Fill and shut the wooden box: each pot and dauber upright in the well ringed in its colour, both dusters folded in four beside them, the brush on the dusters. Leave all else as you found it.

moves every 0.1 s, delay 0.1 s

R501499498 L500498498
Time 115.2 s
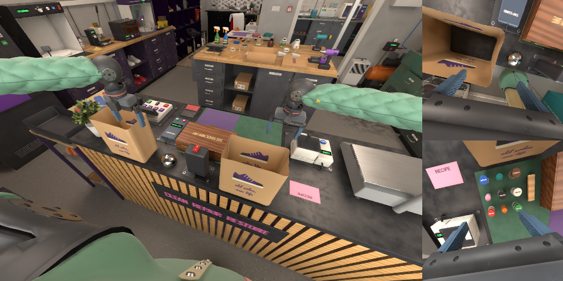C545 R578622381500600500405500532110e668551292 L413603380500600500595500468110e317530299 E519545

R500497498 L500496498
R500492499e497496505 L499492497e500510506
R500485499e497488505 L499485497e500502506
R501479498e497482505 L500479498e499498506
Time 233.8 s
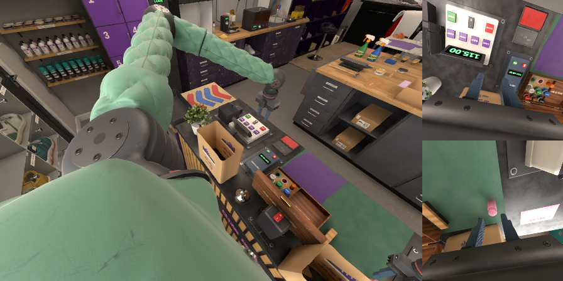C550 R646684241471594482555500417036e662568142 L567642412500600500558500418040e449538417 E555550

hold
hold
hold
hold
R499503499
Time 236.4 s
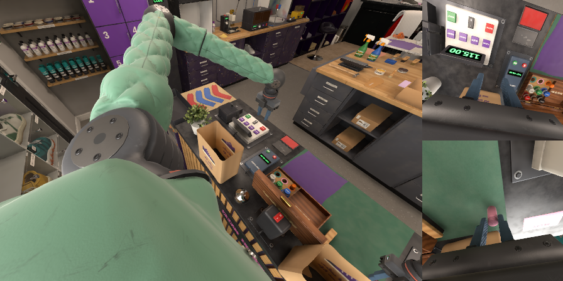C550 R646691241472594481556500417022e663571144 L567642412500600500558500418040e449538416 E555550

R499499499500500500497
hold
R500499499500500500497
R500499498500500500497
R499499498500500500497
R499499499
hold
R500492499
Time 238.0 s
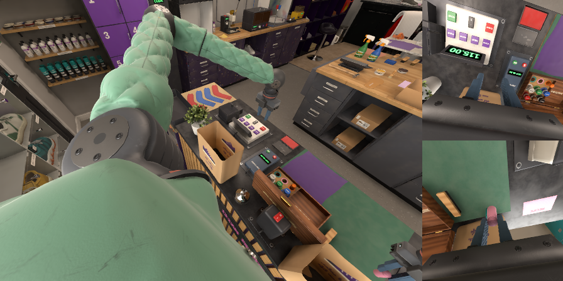C549 R641669253472594482555500416021e665563151 L567642412500600500558500418040e450539417 E555550

R482496539e509505546
R481495541e508505549
R480495541e506506550
R480497541e504508550
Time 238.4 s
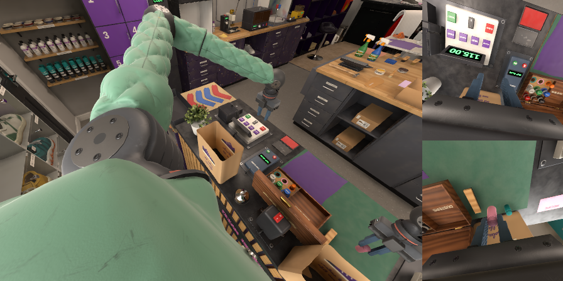C550 R632668270472594481555500416021e668565168 L567642411500600500558500418040e449538416 E555550

R481498540e502508549
R481498541e500509550
R481498540e499507547
R479499539
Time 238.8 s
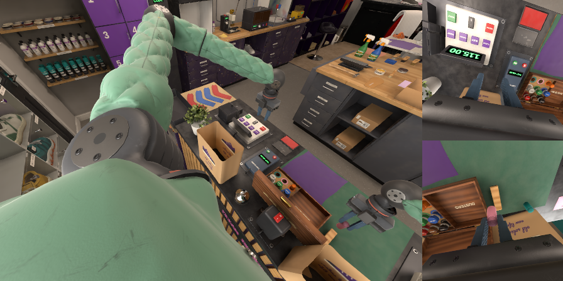C550 R624667289472594481555500416021e669567188 L567642411500600500558500418040e449539416 E555550

R477499539
R478499538
R477499539
R477500539
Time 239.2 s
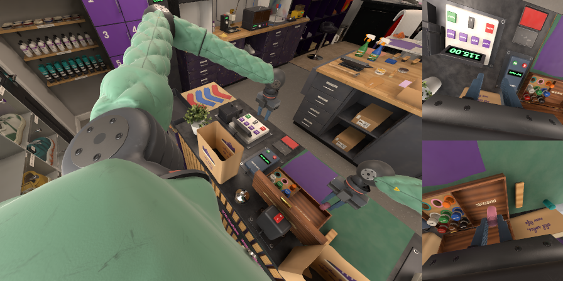C550 R614667306472594481555500416021e666570206 L567642411500600500558500418040e449538416 E555550

R477501539e488509547
R477501538e486509547
R477501538e484511546
R479503536e483512543
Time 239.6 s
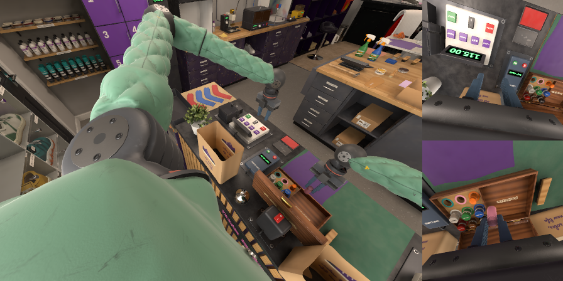C550 R604668324472594481555500417021e661573225 L567642411500600500558500418040e449538415 E555550

R480507536e481513543
R482515532501500500497
R488525521
R494529511
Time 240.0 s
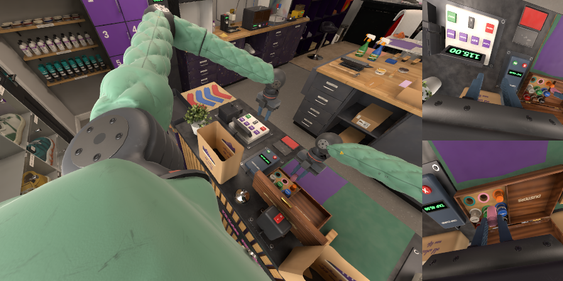C550 R597674339472594481555500417021e655579238 L567642410500600500558500418040e450538415 E555550

R498526503
R500517499
R500508497
R499500498
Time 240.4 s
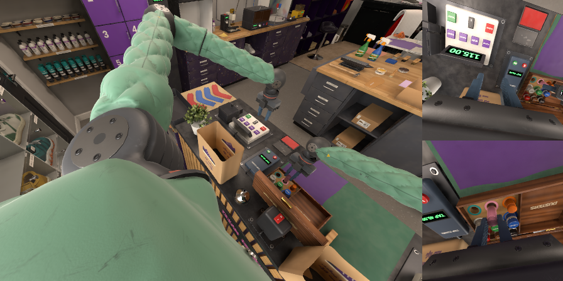C550 R596684341471594482555500416021e652584240 L567642410500600500558500418040e449538415 E555550

hold
hold
hold
hold
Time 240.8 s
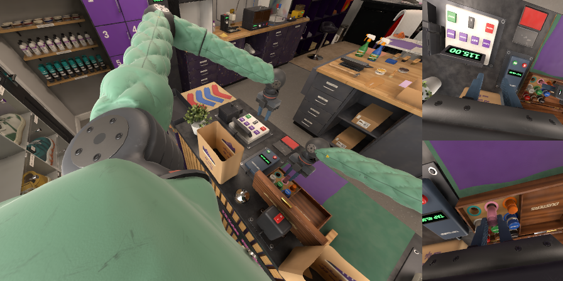C550 R595684341472594482555500416021e652584240 L567642410500600500558500418040e450538415 E555550

hold
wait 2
R500500498
R500502498
R500504498
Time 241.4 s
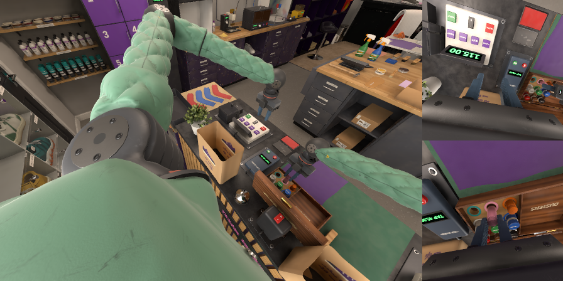C550 R596684341472594482555500416021e652584240 L567642410500600500558500418040e449538415 E555550

R500504499
R500504499
R500504498
R500503498
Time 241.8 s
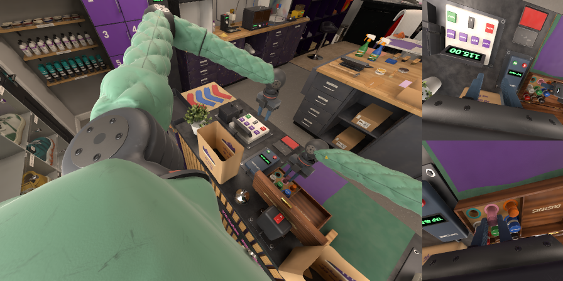C550 R596687341472594482555500417021e652585240 L567642410500600500558500418040e450538415 E555550

R500503498
R500503499
R500503499
hold
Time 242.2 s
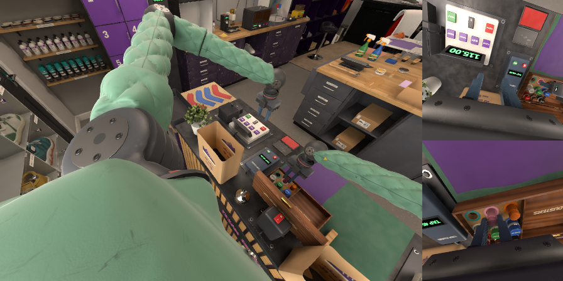C550 R596689341472594482555500417021e651587241 L567642410500600500558500418040e450538415 E555550

hold
hold
R500498499500500500506
hold
hold
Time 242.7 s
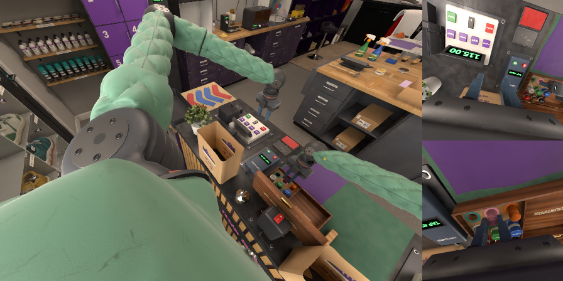C550 R596689341471594481555500416022e651587241 L567642410500600500558500418040e450538415 E555550

hold
hold
hold
R499487497
R500476494500500500509
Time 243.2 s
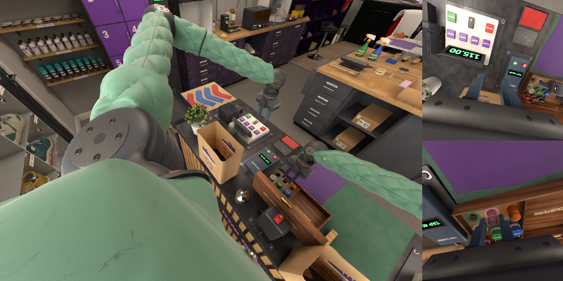C550 R596689341471594481555500416027e652586240 L567642410500600500558500418040e450538415 E555550

R506473481
R512476467
R516484460
R516494458
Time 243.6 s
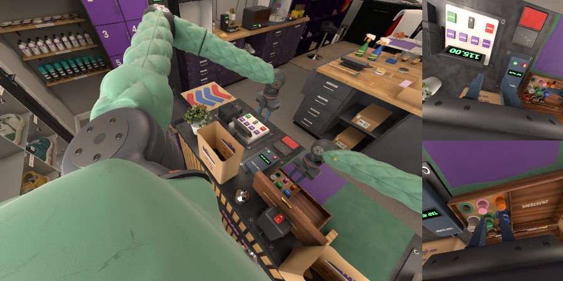C550 R600678331472594482555500416027e659579228 L567642410500600500558500418040e450538415 E555550

R514499459e511495471
R515499457
R514499456
R514500454
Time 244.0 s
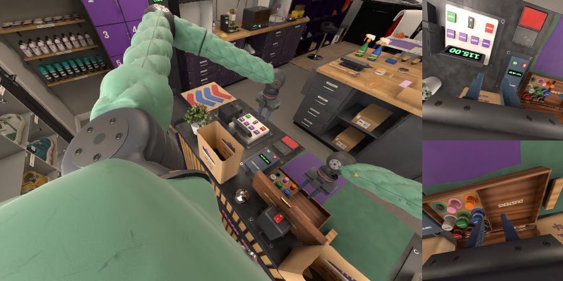C550 R606678314472594482555501416036e664576212 L567642411500600500558500418040e449538415 E555550

R514499454
R514499453
R513499454
R513499454e504493464
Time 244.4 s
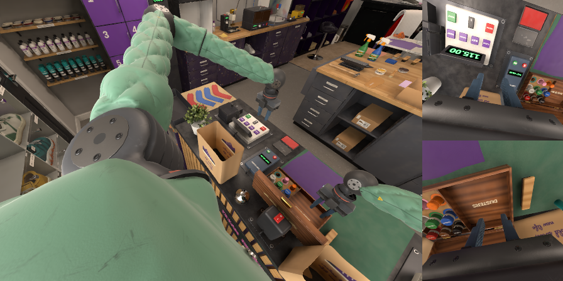C550 R612678294471594482555501416036e668574192 L567642411500600500558500418040e449538416 E555550

R513499453
R513499454
R512500453
R512500454
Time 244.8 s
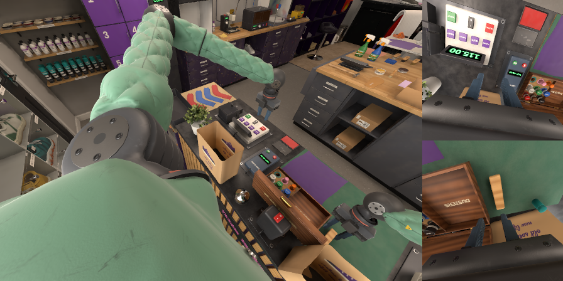C550 R618678274471594482555501416036e668570173 L567642411500600500558500418040e449538416 E555550

R511499456
R510500457e496493466
R510505458
R509510460
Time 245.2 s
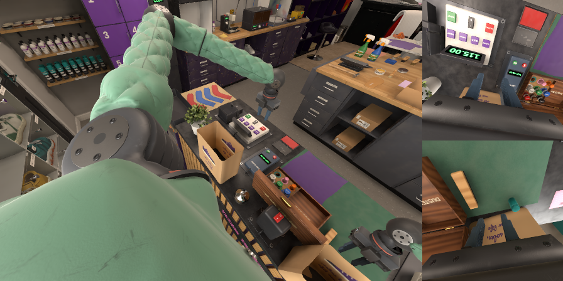C550 R623679256472594482555501416036e666568155 L567642412500600500558500418040e449538416 E555550

R506512468
R504511478
R502506489
hold
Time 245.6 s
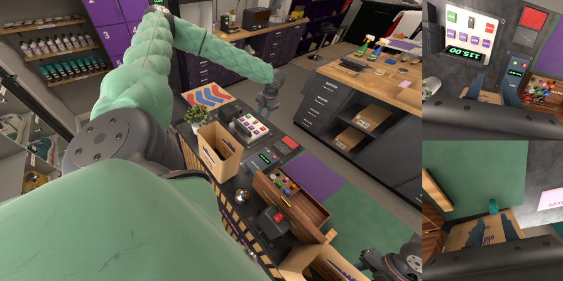C550 R626684244471594482555500416036e664569146 L567642412500600500558500418040e449539417 E555550

hold
R499499499
hold
hold
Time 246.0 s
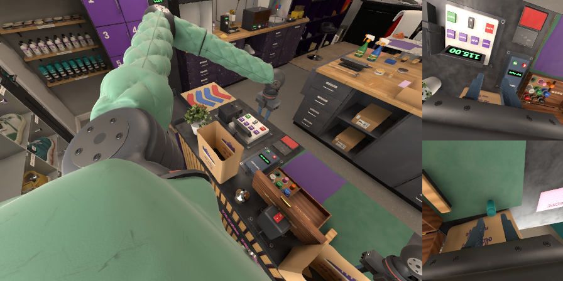C550 R626684244471594481555500416036e664569146 L567642412500600500558500418040e449538416 E555550

hold
R500503499
R500508499
R499511499
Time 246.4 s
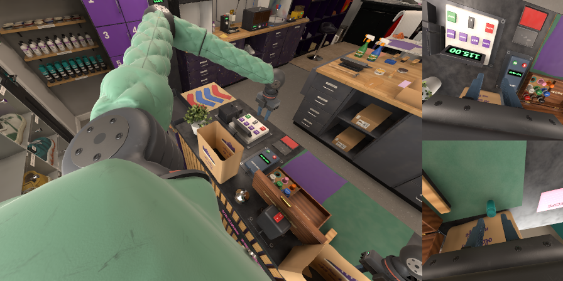C550 R626686244471594482555500416036e664570147 L567642412500600500558500418040e449539417 E555550

R499513499
R499511499
R500507499
R500503498
